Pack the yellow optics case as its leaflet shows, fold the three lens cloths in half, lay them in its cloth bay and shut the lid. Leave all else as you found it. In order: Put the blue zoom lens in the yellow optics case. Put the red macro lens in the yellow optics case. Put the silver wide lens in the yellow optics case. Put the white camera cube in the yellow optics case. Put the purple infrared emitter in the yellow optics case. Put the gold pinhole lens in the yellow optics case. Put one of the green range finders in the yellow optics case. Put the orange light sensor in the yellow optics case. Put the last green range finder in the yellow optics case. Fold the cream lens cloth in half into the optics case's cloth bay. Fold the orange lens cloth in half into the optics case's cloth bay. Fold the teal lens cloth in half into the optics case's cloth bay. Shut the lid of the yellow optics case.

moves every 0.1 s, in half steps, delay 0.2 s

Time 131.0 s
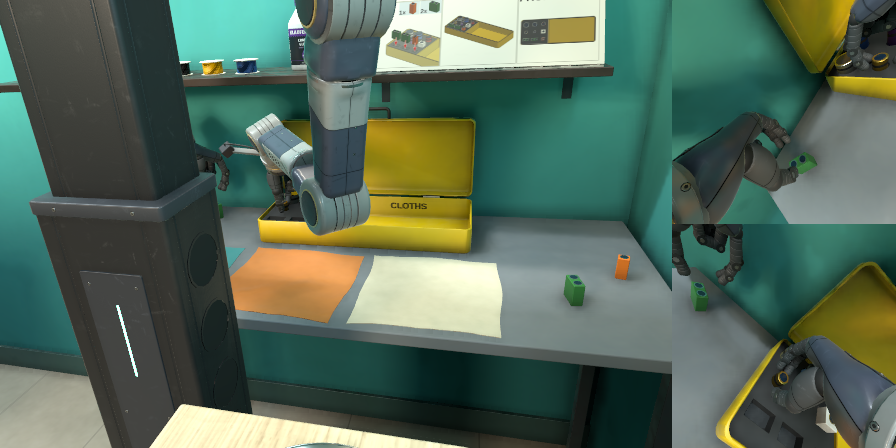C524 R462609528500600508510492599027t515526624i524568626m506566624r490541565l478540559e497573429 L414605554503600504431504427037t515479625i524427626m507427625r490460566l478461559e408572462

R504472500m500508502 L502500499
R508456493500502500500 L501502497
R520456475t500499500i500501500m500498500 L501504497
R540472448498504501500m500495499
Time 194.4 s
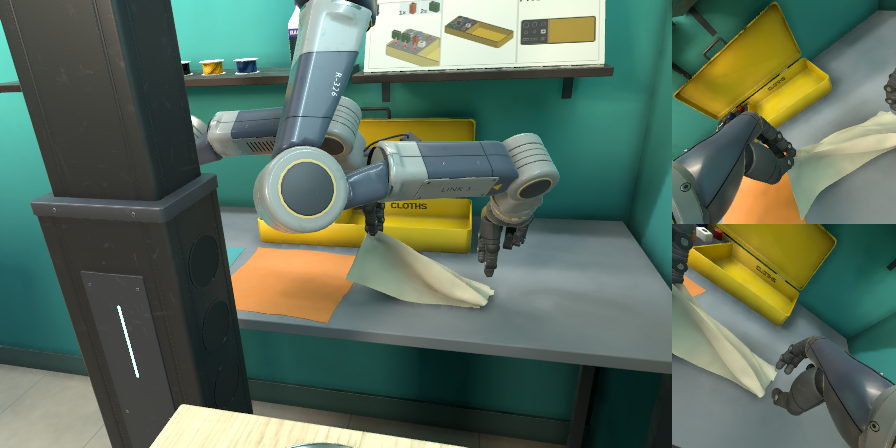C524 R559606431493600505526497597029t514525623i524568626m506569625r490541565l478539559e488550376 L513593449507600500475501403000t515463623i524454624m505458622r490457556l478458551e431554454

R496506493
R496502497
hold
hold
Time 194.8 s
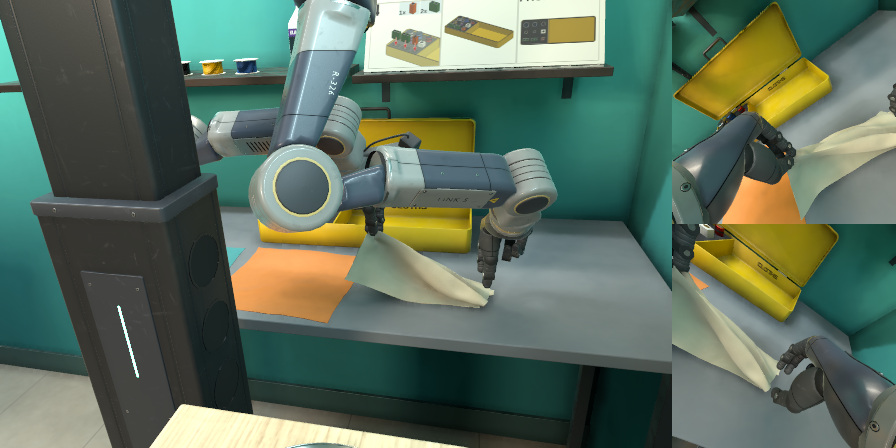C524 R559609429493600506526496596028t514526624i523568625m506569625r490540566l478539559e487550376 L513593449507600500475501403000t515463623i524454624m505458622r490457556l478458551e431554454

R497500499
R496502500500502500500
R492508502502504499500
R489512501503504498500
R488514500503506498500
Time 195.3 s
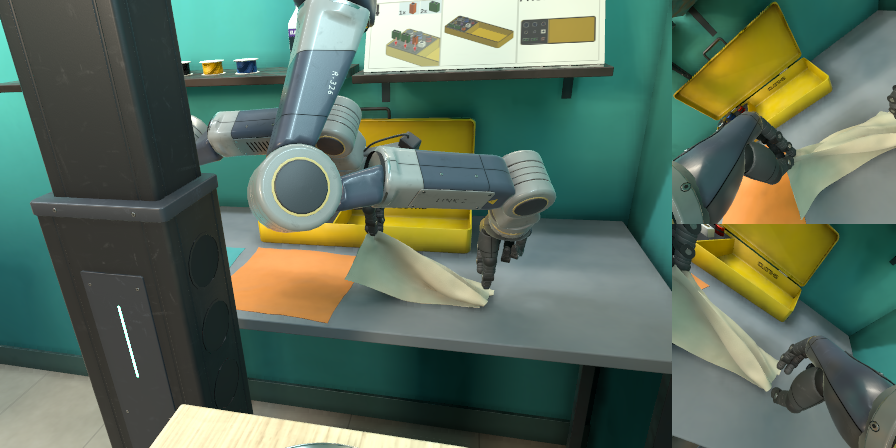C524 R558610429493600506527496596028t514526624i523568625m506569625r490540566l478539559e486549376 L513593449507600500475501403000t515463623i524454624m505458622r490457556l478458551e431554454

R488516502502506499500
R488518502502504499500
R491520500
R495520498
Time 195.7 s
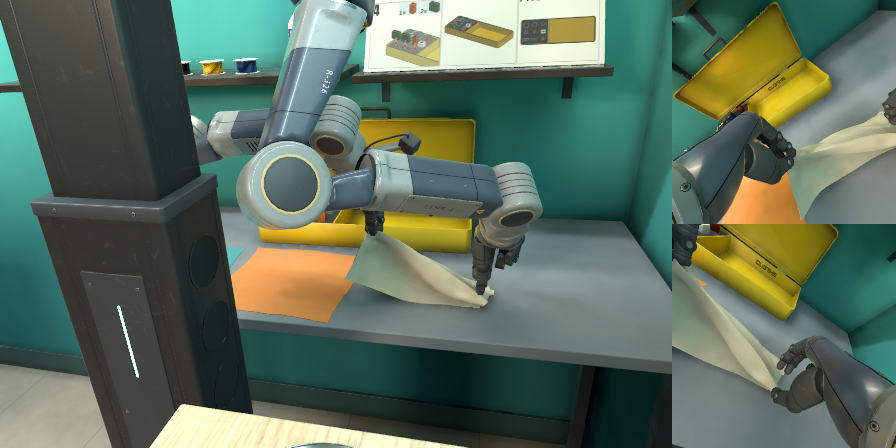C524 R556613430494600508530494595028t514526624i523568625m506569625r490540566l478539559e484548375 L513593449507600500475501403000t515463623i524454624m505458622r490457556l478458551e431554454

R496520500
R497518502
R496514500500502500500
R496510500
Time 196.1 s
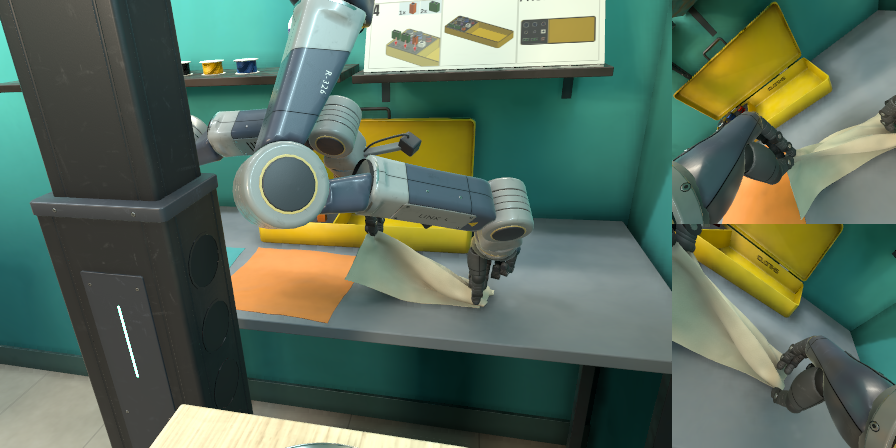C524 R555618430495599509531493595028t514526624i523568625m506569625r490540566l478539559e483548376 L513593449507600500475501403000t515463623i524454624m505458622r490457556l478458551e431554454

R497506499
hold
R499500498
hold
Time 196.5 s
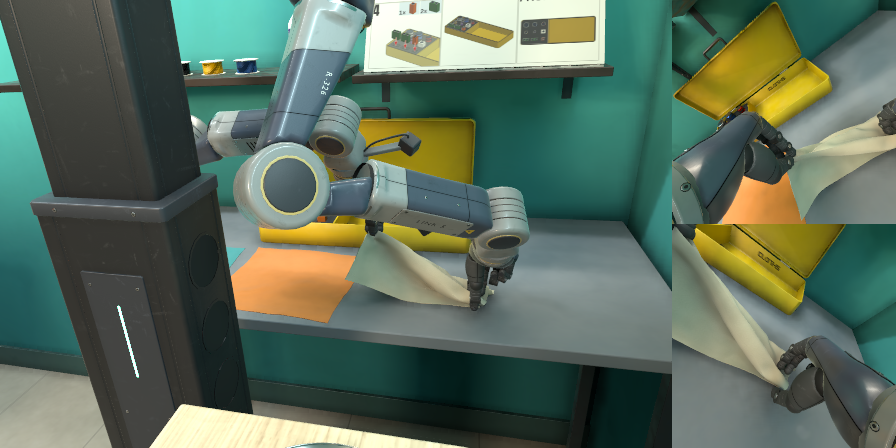C524 R555620431494599509532493595028t514526624i523568625m506569625r490540566l478539559e483549376 L513593449507600500475501403000t515463623i524454624m505458622r490457556l478458551e431554454

hold
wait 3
Rt501503500i500498500m501497500
Rt501505500i500496500m501495500
Rt500505500m500495500
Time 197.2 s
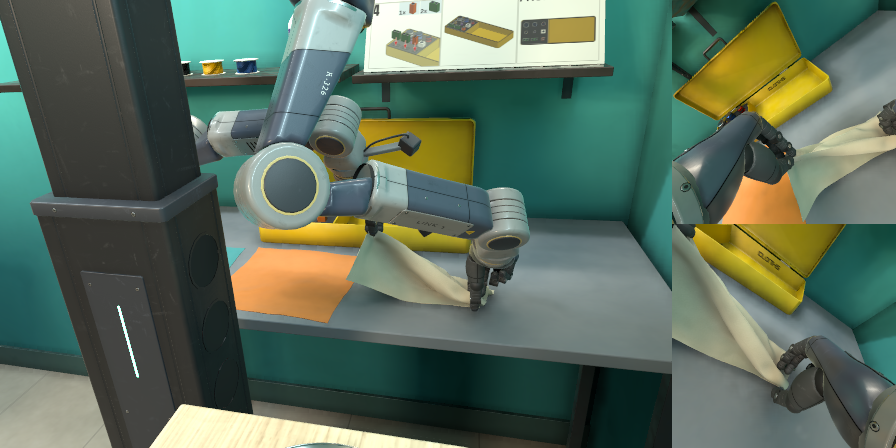C524 R555620430495599509532493595028t514526624i523568625m506569625r490540566l478539559e483549376 L513593449507600500475501403000t515463623i524454624m505458622r490457556l478458551e431554454

Rt500504500i500496500m500495500
Rt500504500i500496500m500495500
Rt500504500i500496500m500495500
Rt500504500i500496500m500495500
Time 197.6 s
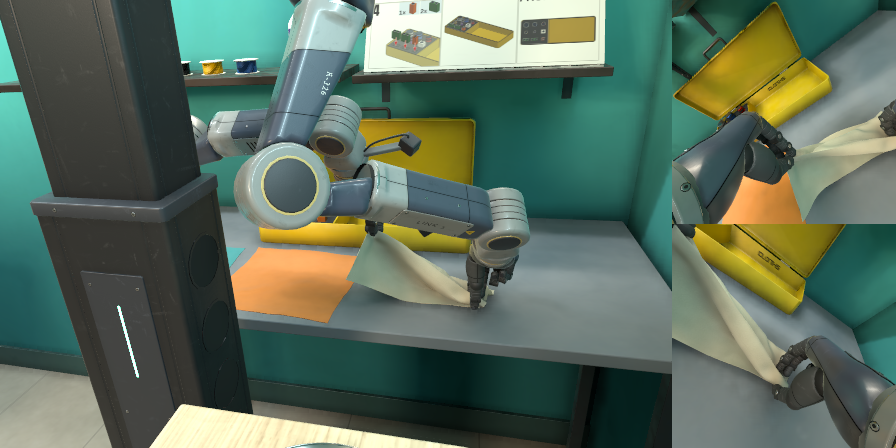C524 R555620430494599509532493595018t515531624i523564625m506563625r490540566l478539559e483549376 L513593449507600500475501403000t515463623i524454624m505458622r490457556l478458551e431554454

Rt500504500i500496500m500495500
Rt500505500i500496500m500495500
Rt500505500i500496500m500494500
Rt500505500i500495500m500494500
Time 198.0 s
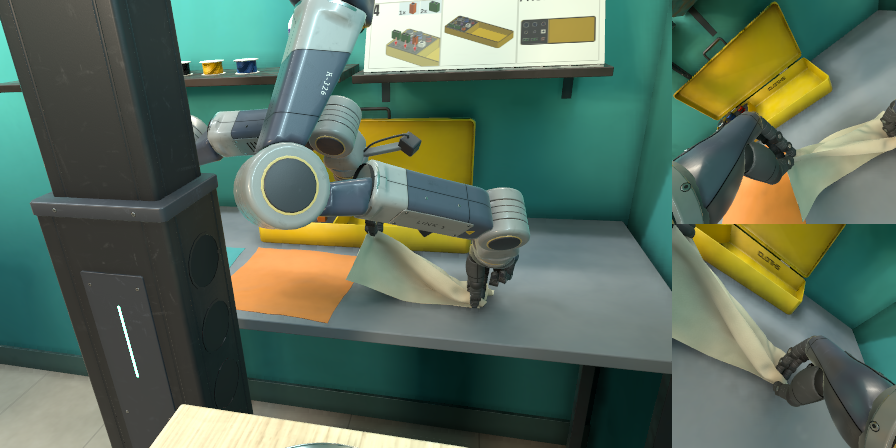C524 R555620430494599509532493595007t515536625i523559625m506557626r490540566l478539559e483549376 L513593449507600500475501403000t515463623i524454624m505458622r490457556l478458551e431554454

Rt500505500i500495500m500494500
Rt500507499i500494500m500494499
Rt500504499i500494499
Rt500505498i500493498m499496498
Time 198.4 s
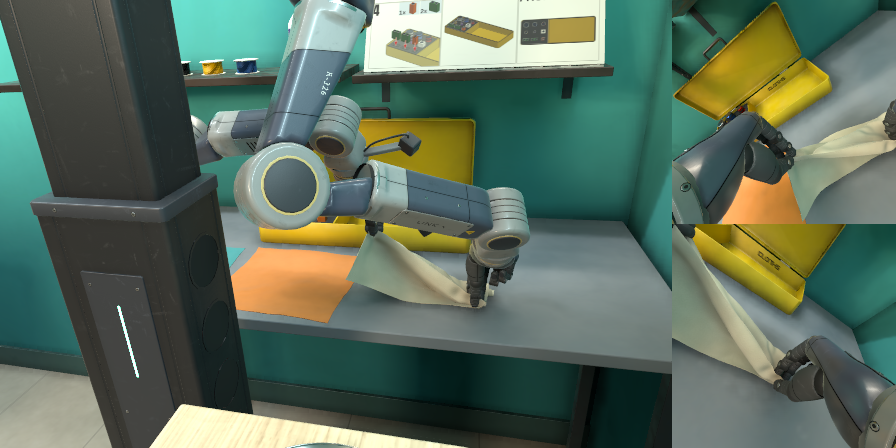C524 R555620430495599509532493595000t515538626i524555626m507552627r490540566l478539559e483549376 L513593449507600500475501403000t515463623i524454624m505458622r490457556l478458551e431554454

Rt500512496i499495498m499493497r500500499
Rt501518494i498494497m498491495r500500497l501500498
Rt501522493i497493497m498489495
Rr500500497l501501497
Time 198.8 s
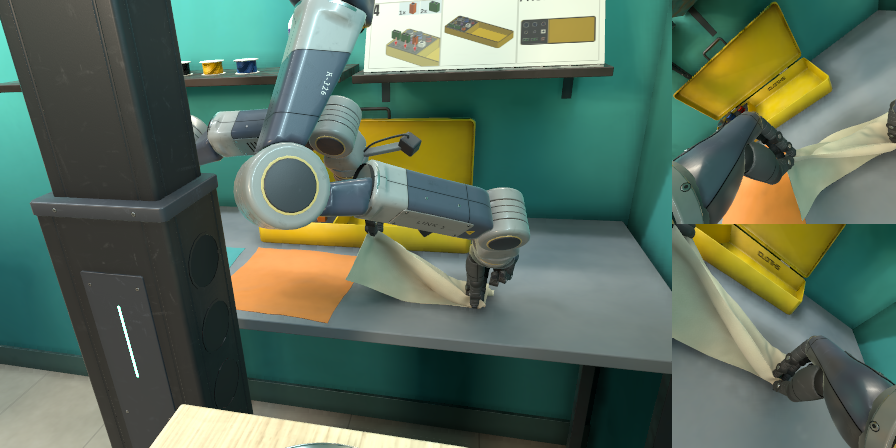C524 R555620430494599509532493595000t515536626i525551626m507550627r490540566l478539559e483549376 L513593449507600500475501403000t515463623i524454624m505458622r490457556l478458551e431554454

Rm500489494r500500497
Rr500500497l500500498
Rr500500497l500500498
Rr500500497l500500498
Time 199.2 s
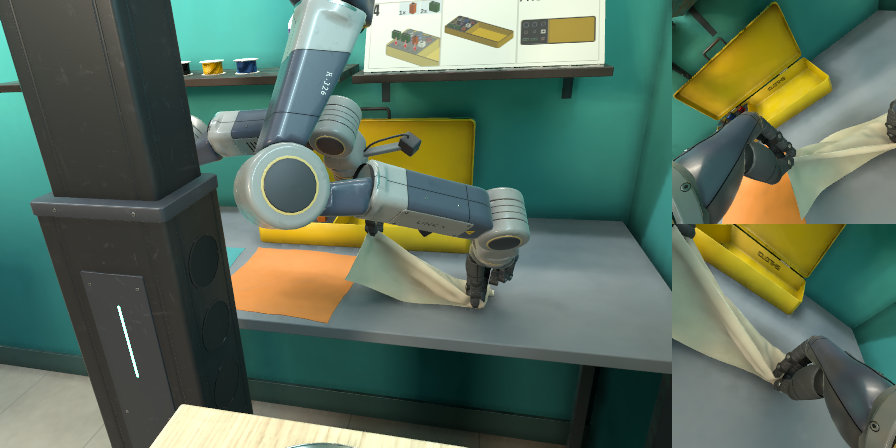C524 R555620430494599509532493595000t515538626i524551626m506550627r490540562l479540556e483549376 L513593449507600500475501403000t515463623i524454624m505458622r490457556l478458551e431554454

Rl500501498
Rr500501497l500501498
Rl500501498
hold
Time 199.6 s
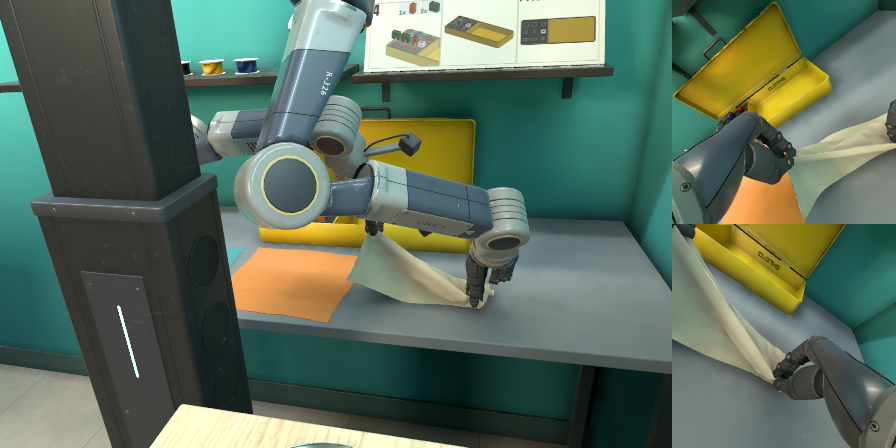C524 R555620430494599509532493595000t516538626i524551626m509550627r490540559l479540553e483549376 L513593449507600500475501403000t515463623i524454624m505458622r490457556l478458551e431554454

Rr499501499l500501499
hold
R498496501r500502499
R499492503
R501486502500498500500
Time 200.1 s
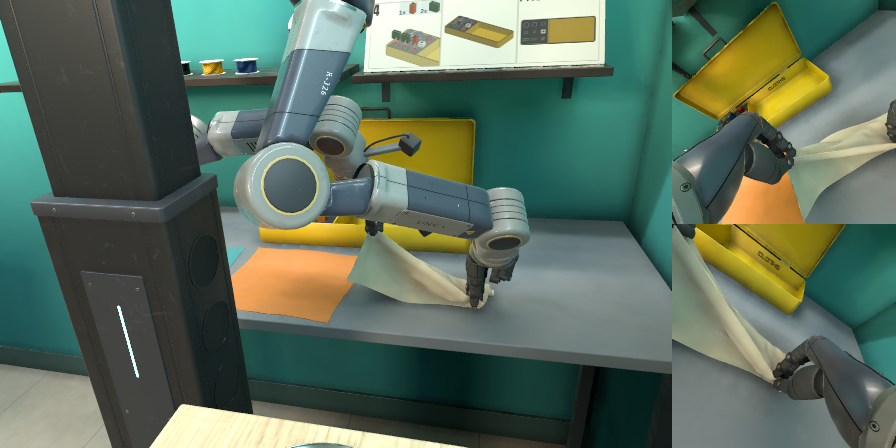C524 R555620430494599509532493595000t516538626i524551626m509550627r490542556l478542551e483549376 L513593449507600500475501403000t515463623i524454624m505458622r490457556l478458551e431554454

R504482503
R506476506500498500500
R504472507
R504472507498498501500
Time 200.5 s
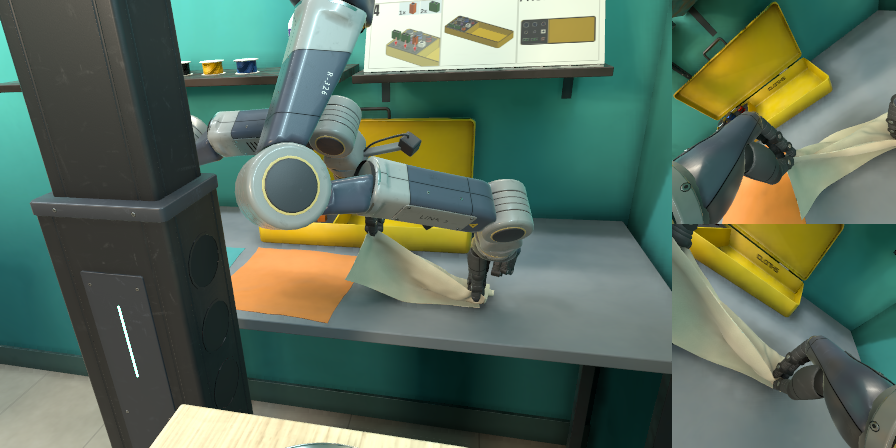C524 R556617431494599509531494595000t516538626i524551626m509550627r490543556l478542551e484549376 L513593449507600500475501403000t515463623i524454624m505458622r490457556l478458551e431554454

R506472506
R506470506500498500500
R506472506500496500500
R506472506
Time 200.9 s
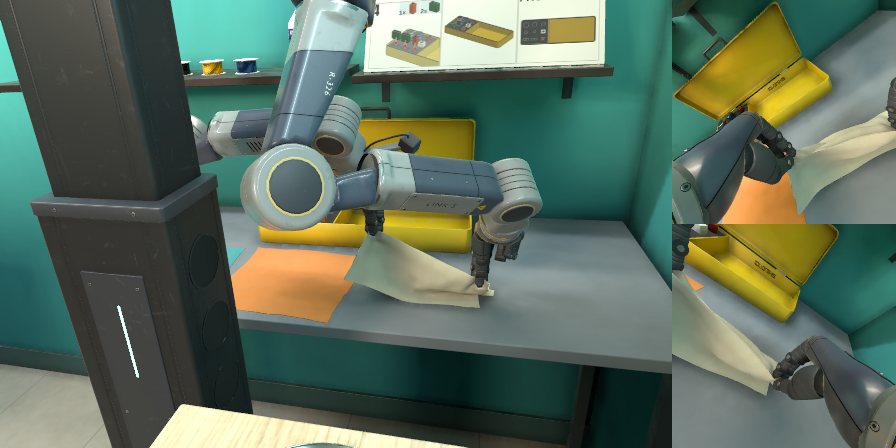C524 R557611433494599508530494595000t516538626i524551626m509550627r490543556l478542551e485549376 L513593449507600500475501403000t515463623i524454624m505458622r490457556l478458551e431554454

R506472506498498501500
R506472506
R506472506498498501500
R506470506
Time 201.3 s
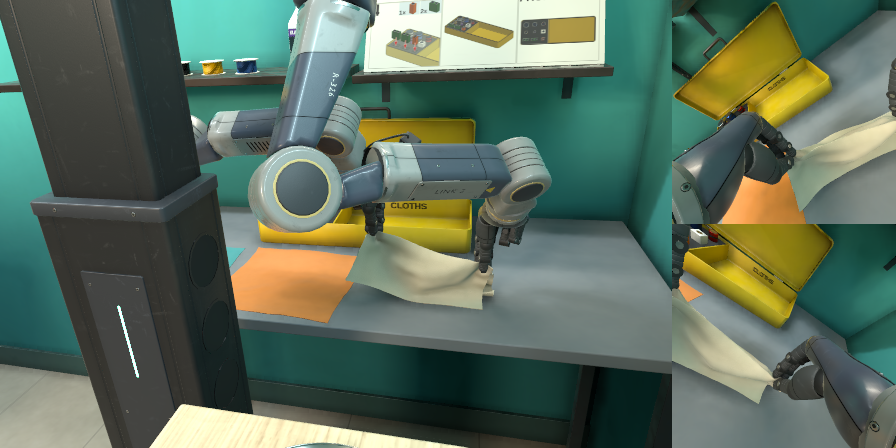C524 R559605434493600507528495596000t516538626i524551626m509550627r490543556l478542551e487550377 L513593449507600500475501403000t515463623i524454624m505458622r490457556l478458551e431554454

R504472507500498500500
R506472506500496500500
R506472506
R503474505498498501500
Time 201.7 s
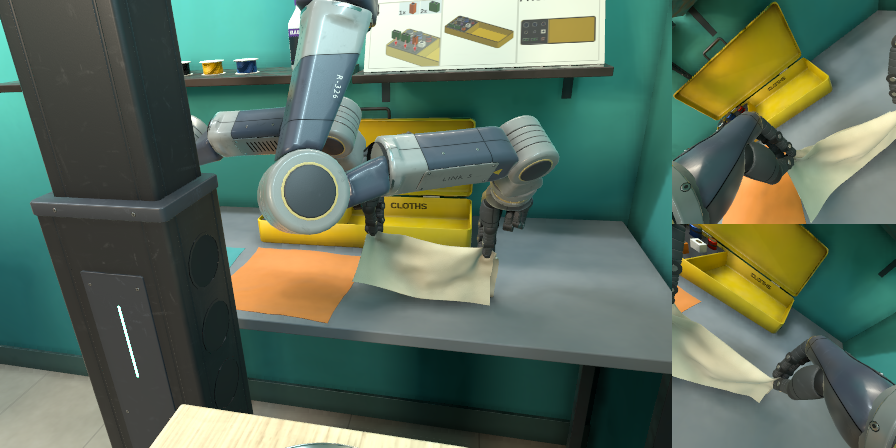C524 R560599436493600506526496596000t516538626i524551626m509550627r490543556l478542551e489551378 L513593449507600500475501403000t515463623i524454624m505458622r490457556l478458551e431554454

R502480503
R501486502
R501490502
hold
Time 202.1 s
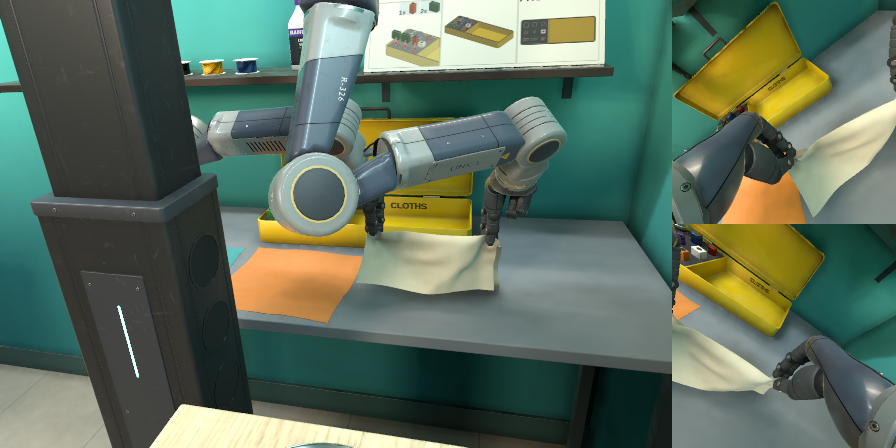C524 R561594437492600505525497597000t516538626i524551626m509550627r490543556l478542551e491553380 L513593449507600500475501403000t515463623i524454624m505458622r490457556l478458551e431554454

hold
hold
hold
hold
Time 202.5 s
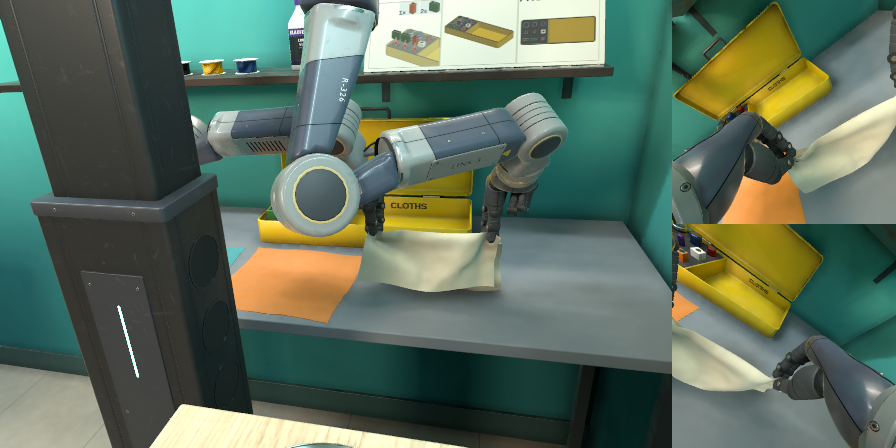C524 R562593437492600505525497597000t516538626i524551626m509550627r490543556l478542551e492553381 L513593449507600500475501403000t515463623i524454624m505458622r490457556l478458551e431554454

hold
hold
hold
hold
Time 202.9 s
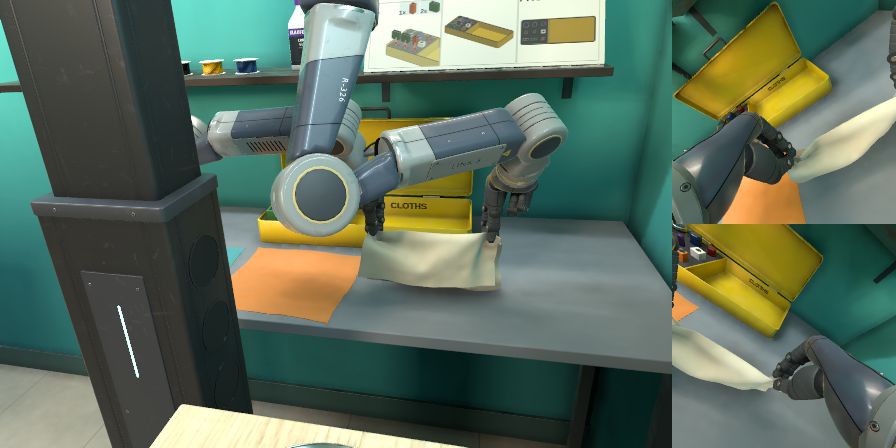C524 R562593437492600505525497597000t516538626i524551626m509550627r490543556l478542551e492553381 L513593449507600500475501403000t515463623i524454624m505458622r490457556l478458551e431554454

hold
hold
hold
hold
hold
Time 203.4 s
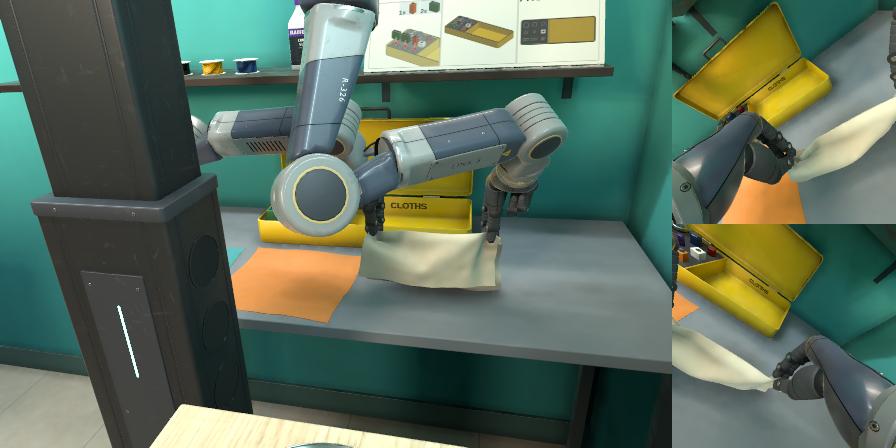C524 R562593437492600505525497597000t516538626i524551626m509550627r490543556l478542551e492553381 L513593449507600500475501403000t515463623i524454624m505458622r490457556l478458551e431554454

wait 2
R497496504 L497496504
R498492508 L498492508502500499500
R495488516 L495490516
R495486524 L492486523
R494482531501498497500 L492482530502500499500
R494478535 L492480534
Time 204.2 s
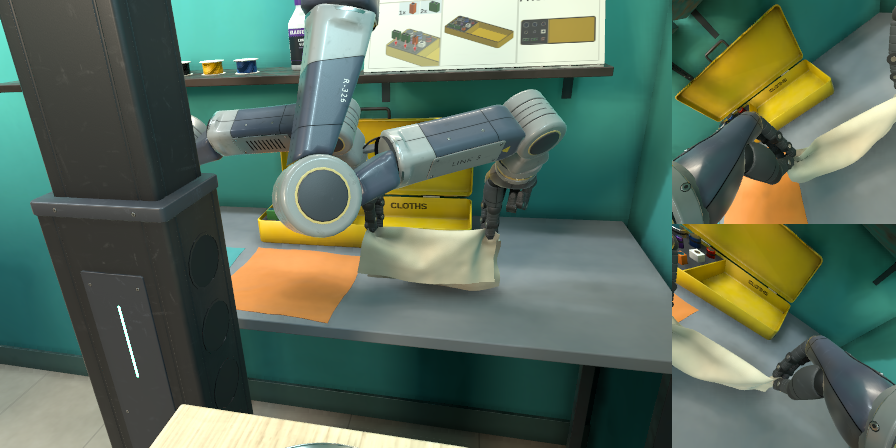C524 R562592439492600505525497597000t516538626i524551626m509550627r490543556l478542551e492554382 L513592452507600500475502403000t515463623i524454624m505458622r490457556l478458551e430554454

R494478535502500499500 L492480534503500501500
R493478536 L493478536504500500500
R493478536502500499500 L493478536
R494478535 L492480534502500499500
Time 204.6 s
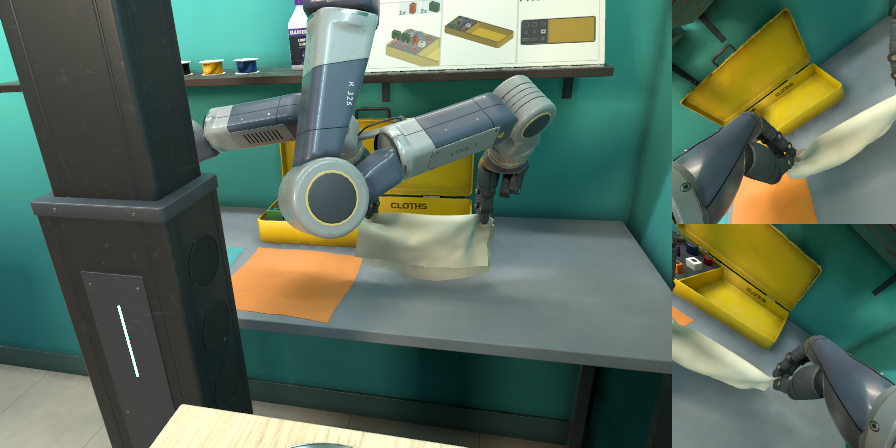C524 R561588447493600506524496597000t516538626i524551626m509550627r490543556l478542551e494555385 L512588459507600501475503403000t515463623i524454624m505457622r490457556l478458551e428555456

R494480535502500499500 L492480534502500499500m498512492e492500514
R494480535 L491480537502500499500e492500514
R493482536502500499500 L491482537502500499500e490500510
R492486539 L491488537502500499500
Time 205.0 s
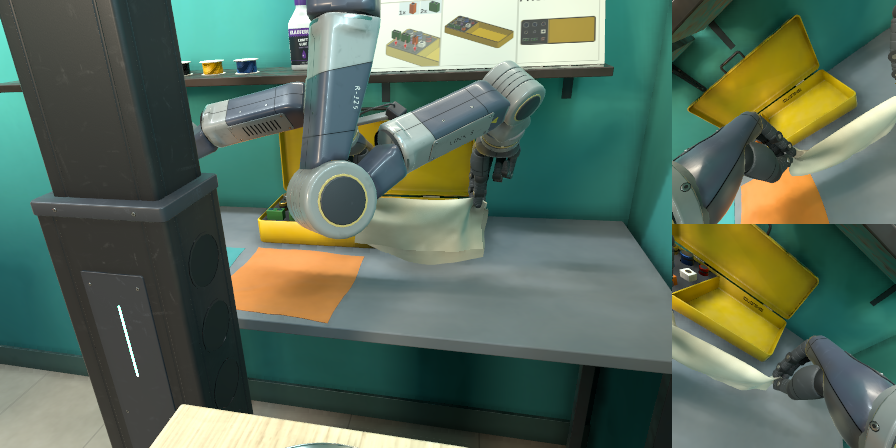C524 R560584455494600507524495597000t516538626i524551626m509550627r490543556l478542551e497557389 L510583467508600503475505403000t515459622i525453625m505457623r490457556l478458551e426555458

R492490539502500499500 L491490537503500498500
R492494539 L491492537
R492496539503500498500 L492496539503500501500
R492496539 L493498541
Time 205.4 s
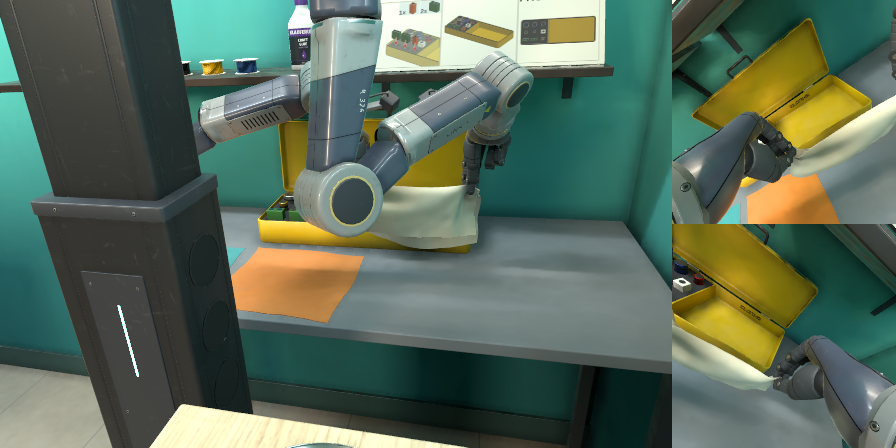C524 R559581464494600508524494597000t516538626i524551626m509550627r490543556l478542551e499559395 L509580476509600505475507403000t516459622i525453625m506457623r490457556l478458551e423555460

R492498539 L491500542502500499500
R491500542502500499500 L491500542
R491500542 L491500542502500499500
R493498541502500499500 L492500539503500498500
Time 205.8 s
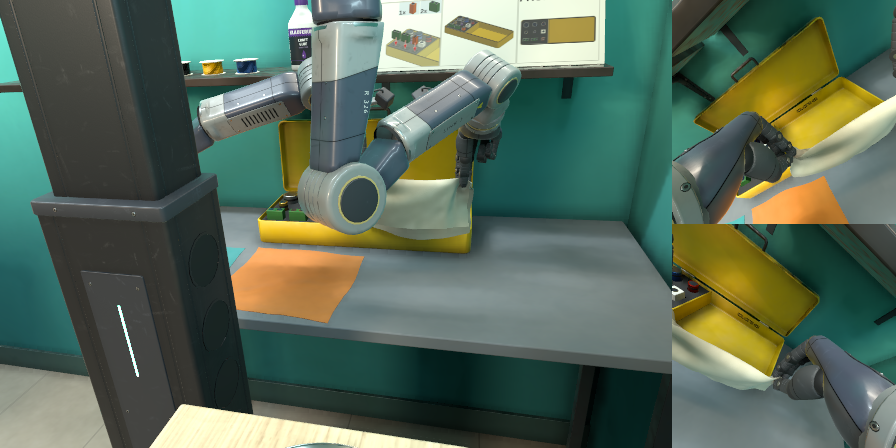C524 R558580473495599509524492597000t516538626i524551626m509550627r490543556l478542551e500560400 L508580485509599506475508403000t516459622i525453625m506457623r490457556l478458551e421555461

R493498541503500498500 L492500539
R492500539 L492498539
R492500534 L494498535502500499500
R492498527502500499500 L493500529
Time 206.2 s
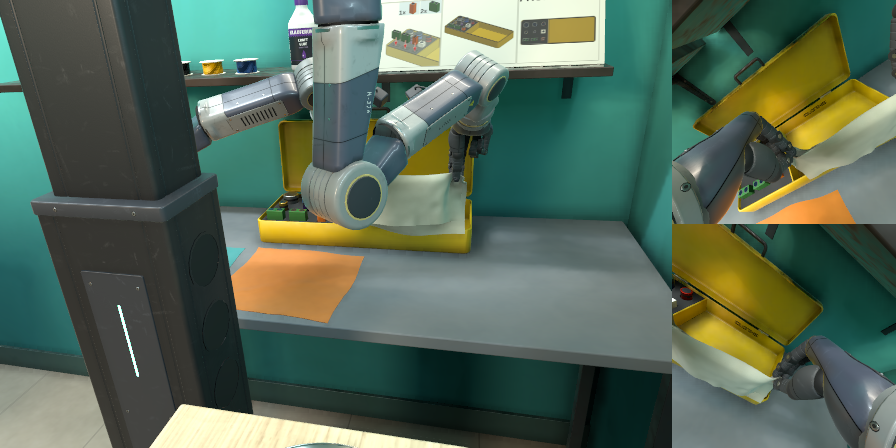C524 R556581482495599511524491597000t516538626i524551626m509550627r490543556l478542551e501561406 L506581495509599507475509404000t516459622i525453625m506457623r490457556l478458551e419555462

R495498519 L495500519
R495498512 L495498512
L497498506503500501500
hold
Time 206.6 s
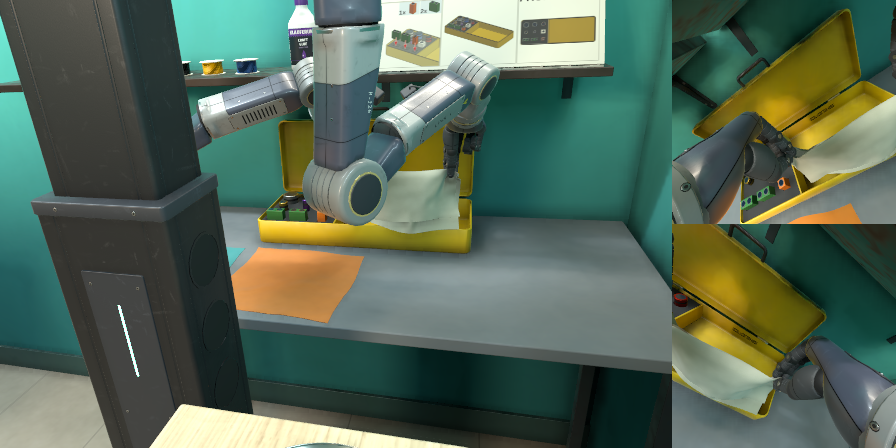C524 R555581489496599511524490597000t516538626i524551626m509550627r490543556l478542551e501561410 L505581502509599508475510404000t516459622i525453625m506457623r490457556l478458551e418555463

R499500498
hold
hold
hold
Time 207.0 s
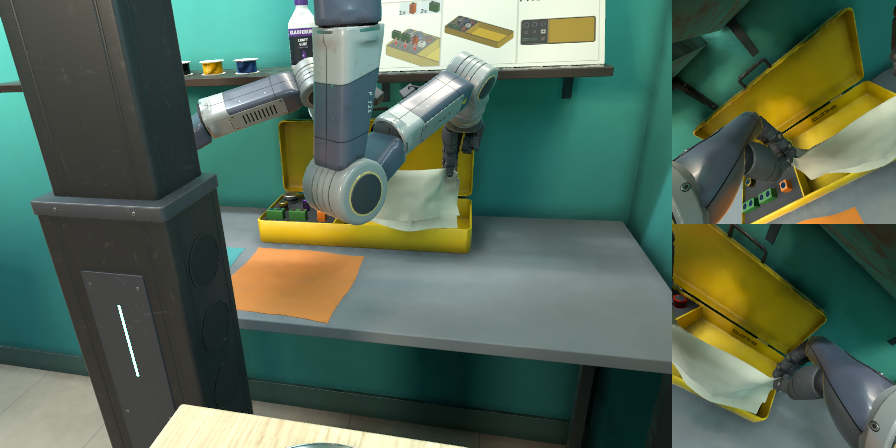C524 R555581490496599511524490597000t516538626i524551626m509550627r490543556l478542551e501561410 L505581503509599509475511404000t516459622i525453625m506457623r490457556l478458551e418555463

hold
hold
hold
hold
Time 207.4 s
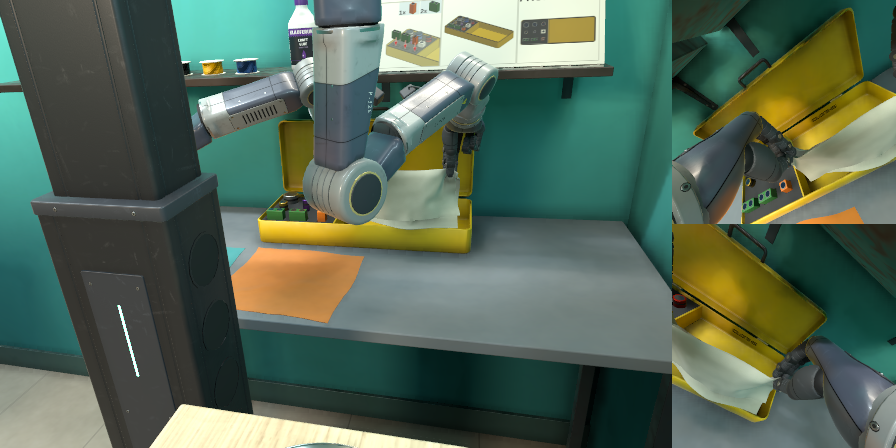C524 R555581490496599511524490597000t516538626i524551626m509550627r490543556l478542551e501561410 L505581503509599509475511404000t516459622i525453625m506457623r490457556l478458551e418555463

hold
hold
hold
hold
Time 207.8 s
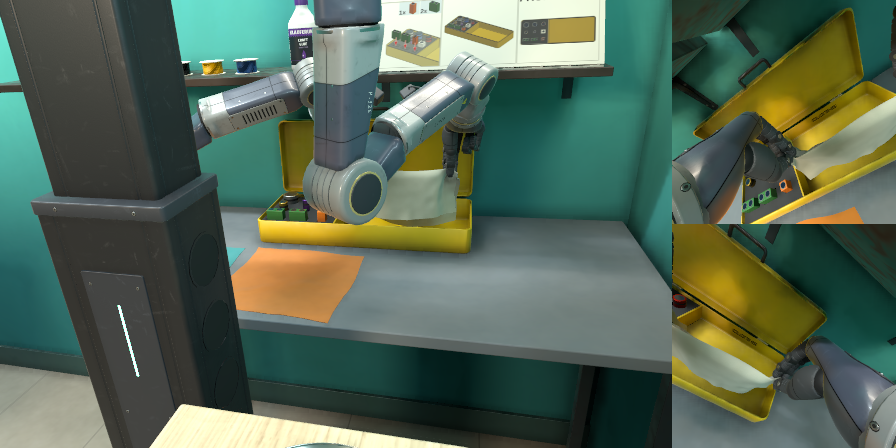C524 R555581490496599511524490597000t516538626i524551626m509550627r490543556l478542551e501561410 L505581503509599509475511404000t516459622i525453625m506457623r490457556l478458551e418555463

hold
hold
hold
hold
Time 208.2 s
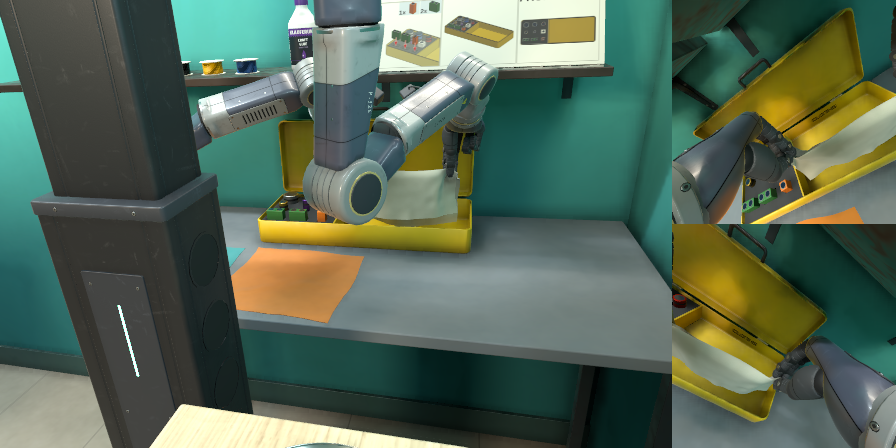C524 R555581490496599511524490597000t516538626i524551626m509550627r490543556l478542551e501561410 L505581503509599509475511404000t516459622i525453625m506457623r490457556l478458551e418555463

hold
hold
hold
hold
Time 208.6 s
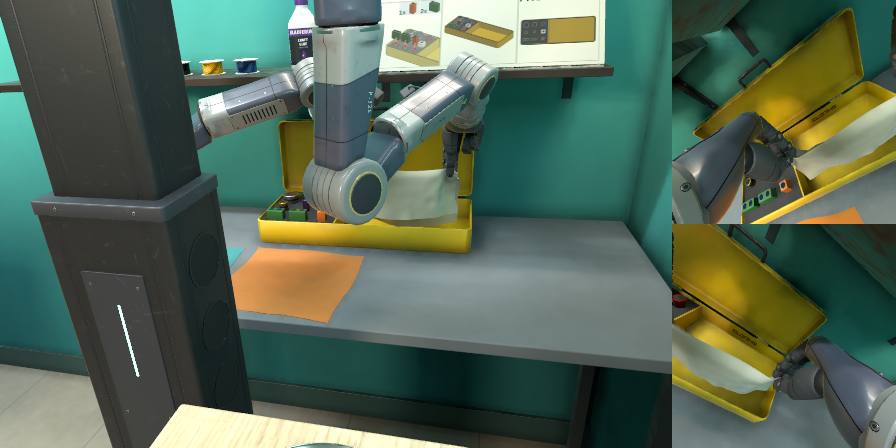C524 R555581490496599511524490597000t516538626i524551626m509550627r490543556l478542551e501561410 L505581503509599509475511404000t516459622i525453625m506457623r490457556l478458551e418555463

hold
hold
hold
hold
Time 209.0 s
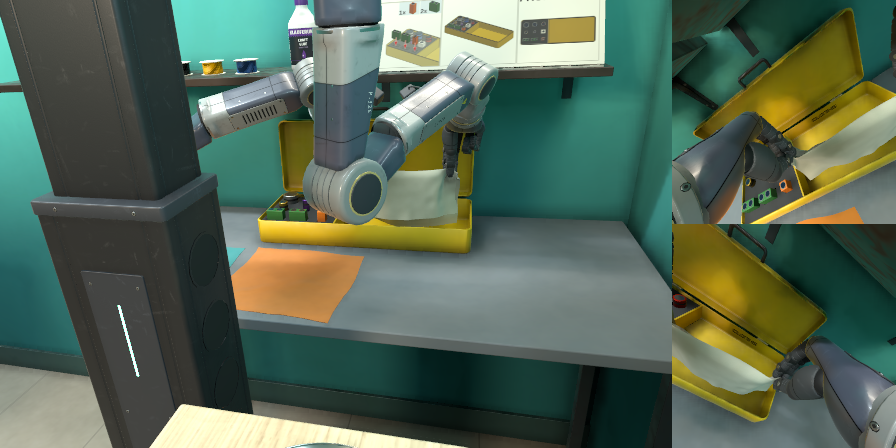C524 R555581490496599511524490597000t516538626i524551626m509550627r490543556l478542551e501561410 L505581503509599509475511404000t516459622i525453625m506457623r490457556l478458551e418555463

hold
hold
hold
hold
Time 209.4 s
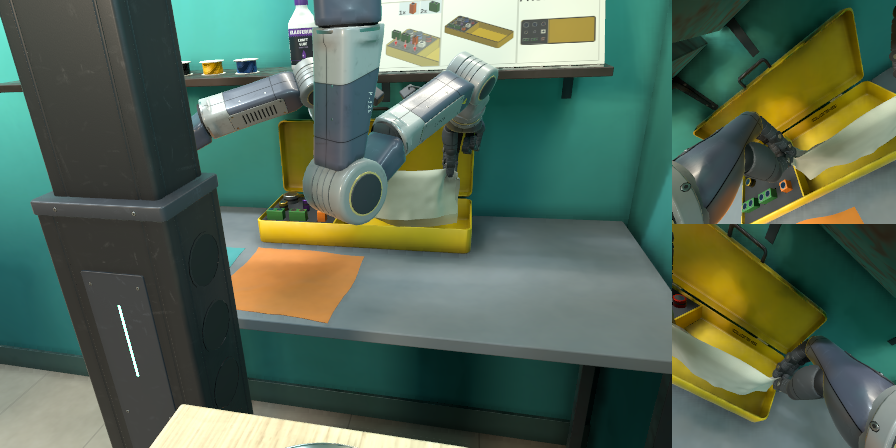C524 R555581490496599511524490597000t516538626i524551626m509550627r490543556l478542551e501561410 L505581503509599509475511404000t516459622i525453625m506457623r490457556l478458551e418555463

hold
R497500499 L498502497
R497504499 L498506497
R498512497 L498512497
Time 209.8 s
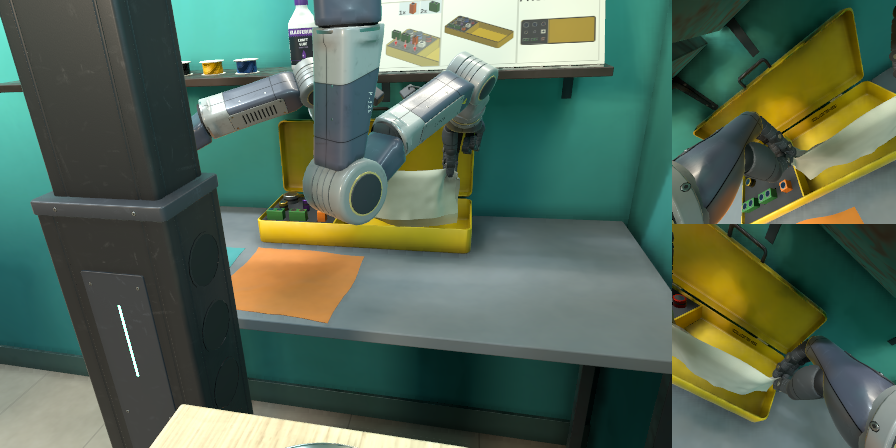C524 R555581490496599511524490597000t516538626i524551626m509550627r490543556l478542551e501561410 L505581503509599509475511404000t516459622i525453625m506457623r490457556l478458551e418555463

R498516497499500498500 L498516497498498501500
R498520497 L497520495
R497522495 L496522493
R495520487 L495522487
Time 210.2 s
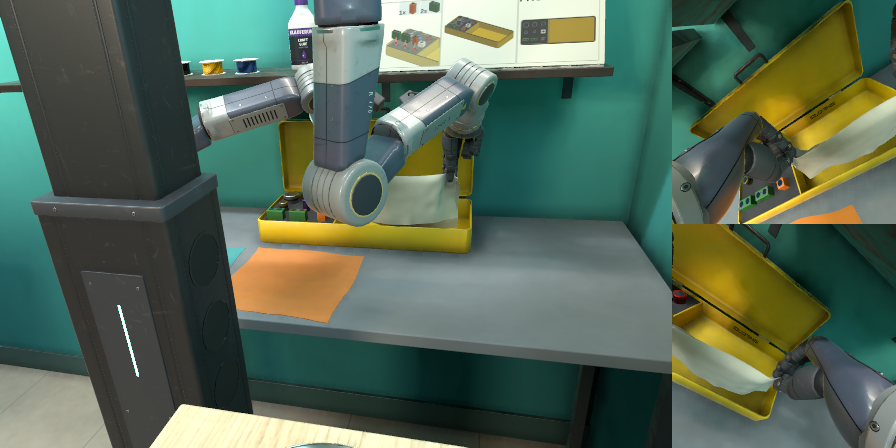C524 R555584490496599511524490597000t516538626i524551626m509550627r490543556l478542551e501561409 L505584502508599508476510403000t516459622i525453625m506457623r490457556l478458551e418555463

R494516481502502499500 L495518482
R494514476 L493514479
R494512476 L492512477
R494512481 L493512479
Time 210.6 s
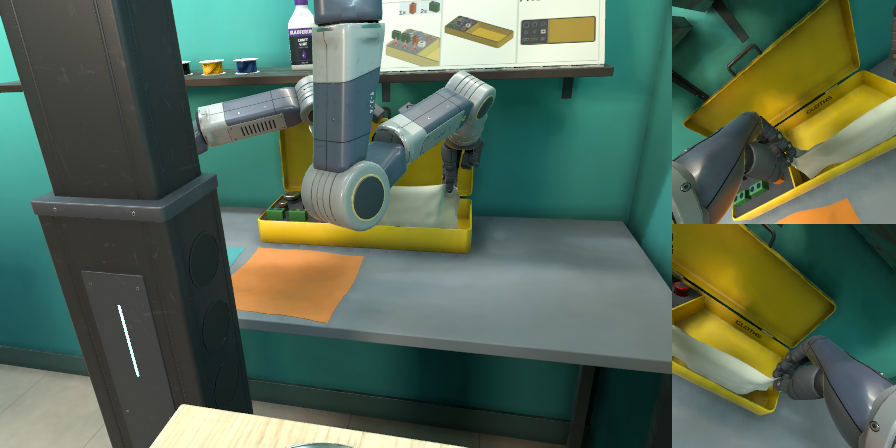C524 R555589487497599511525490596000t516538626i524551626m509550627r490543556l478542551e501560403 L505589499508599508476510403000t516459622i525453625m506457623r490457556l478458551e417556461

R495512487 L495512487
R498512501 L497512499
R501512513 L501512511
R503510521 L505512520
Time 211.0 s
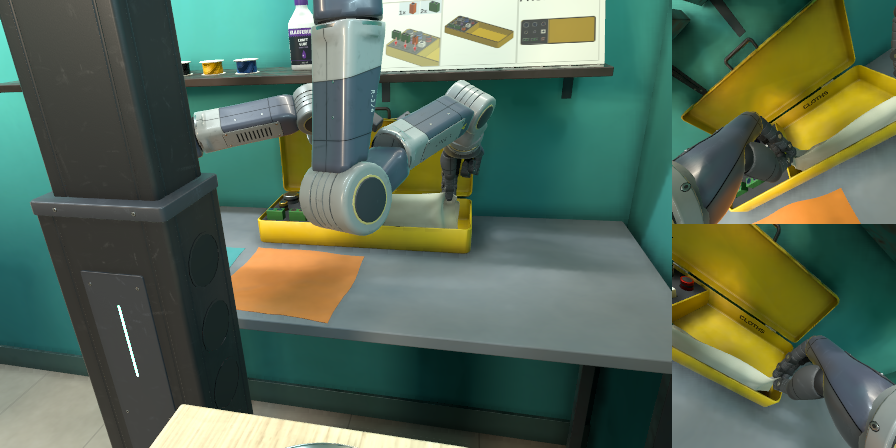C524 R554592483497599511525490596000t516538626i524551626m509550627r490543556l478542551e501559396 L504591496508599508476510403000t516459622i525453625m506457623r490457556l478458551e415557458

R506510522 L504510523
R506510522 L504510523
R503510521 L504510523
R503512521 L503512521
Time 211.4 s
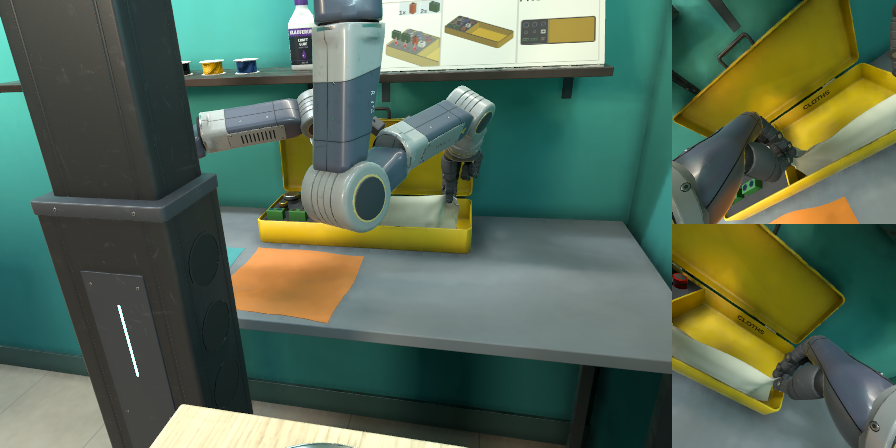C524 R555595488496599511525490596000t516538626i524551626m509550627r490543556l478542551e501560401 L505594500508599508476510403000t516459622i525453625m506457623r490457556l478458551e416557460

R503514521 L502514520
R504514519502500499500 L504516519502500499500
R504516519 L504518519e503494514
R504516519502500499500 L504516519502500499500
